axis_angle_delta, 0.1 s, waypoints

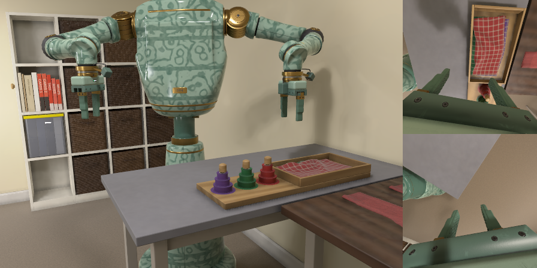R 457 -258 1016, 0 -1 -100, 97 -25 0, 50. L 348 409 985, 0 0 -100, 95 30 0, 90. Base. Camera 1509 147 1155, -98 -4 -20, -4 100 -2

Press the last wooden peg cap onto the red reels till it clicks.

done
